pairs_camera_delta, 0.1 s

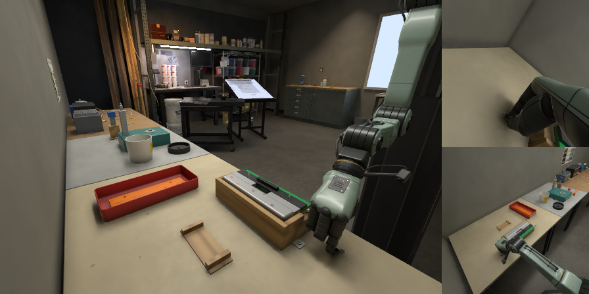R 256 225 477, -7 96 27, -74 13 -66, 0, tips 20 43 149, 22 63 151, 8 53 90, -13 48 79. Base. Camera 395, 0 -94 -34

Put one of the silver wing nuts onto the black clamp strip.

position x=+0 y=-4 z=-1 rotation rx=+0.0 ry=+0.0 rz=+0.1 thumb thumb_x=+0 thumb_y=+2 thumb_z=-1 index index_x=+0 index_y=-3 index_z=-1 middle middle_x=+0 middle_y=+0 middle_z=+0 ring ring_x=+0 ring_y=+0 ring_z=+0 | base forward=+0 left=+0 turn_left=+0.0
